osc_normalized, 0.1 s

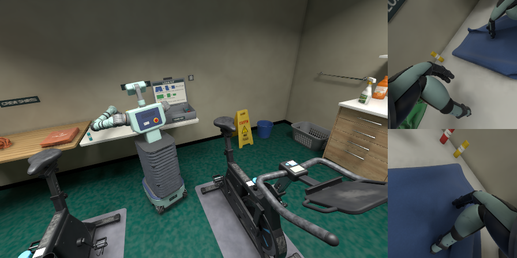R 543 -88 21, 2 -1 -100, 99 -17 2, 81, tips 12 -11 103, 18 88 105, 3 90 105. L 585 132 102, 7 -5 -100, -82 57 -9, 65, tips 13 0 104, 18 -78 105, 4 -78 105. Base. Camera -1418 468 822, 73 -51 -46, -60 -80 -8

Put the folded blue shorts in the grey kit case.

[-0.003, -0.012, -0.002, 0.000, 0.000, 0.000, -1.00, 0.000, 0.000, 0.000, 0.000, 0.000, 0.000, 0.000, 0.000, 0.000, 0.000, 0.000, 0.000, 0.000, 0.000, 0.000, -0.62, 0.000, 0.000, 0.000, 0.000, 0.000, 0.000, 0.000, 0.000, 0.000, 0.000, 0.000, 0.000]
